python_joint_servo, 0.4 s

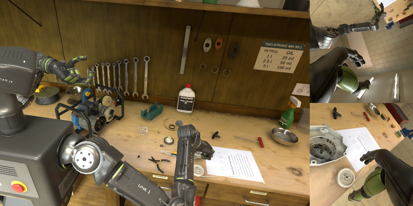R joints -29 60 47 113 37 -90 54, 322 -611 100, 1 -2 -100, 49 -87 2, 89, tips 15 -5 125, 24 99 125, 6 99 125, -10 40 66, -21 39 60. L joints 80 14 -36 122 -82 52 25, 272 -122 525, 0 -85 53, 33 50 80, 41, tips 15 -19 124, 24 -75 125, 7 -75 125, -10 -40 66, -21 -39 60. Torso joints 470. Camera -355 -447 770, 86 9 -50, 14 -99 7
right.servo_j([-0.515, 1.044, 0.817, 1.970, 0.644, -1.574, 0.947])
right.gripper.move(0.089)
right.move_thumb(0.015, -0.005, 0.125)
right.move_index(0.024, 0.099, 0.125)
right.move_middle(0.006, 0.099, 0.125)
right.move_ring(-0.010, 0.040, 0.066)
right.move_little(-0.021, 0.039, 0.060)
left.servo_j([1.389, 0.241, -0.635, 2.123, -1.426, 0.912, 0.445])
left.gripper.move(0.041)
left.move_thumb(0.015, -0.019, 0.124)
left.move_index(0.024, -0.075, 0.125)
left.move_middle(0.007, -0.075, 0.125)
left.move_ring(-0.010, -0.040, 0.066)
left.move_little(-0.021, -0.039, 0.060)
torso.move(0.470)

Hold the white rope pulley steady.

right.servo_j([-0.515, 1.023, 0.682, 1.897, 0.579, -1.437, 0.996])
right.gripper.move(0.092)
right.move_thumb(0.015, -0.007, 0.125)
right.move_index(0.024, 0.100, 0.125)
right.move_middle(0.007, 0.101, 0.125)
right.move_ring(-0.010, 0.040, 0.067)
left.move_ring(-0.010, -0.040, 0.065)
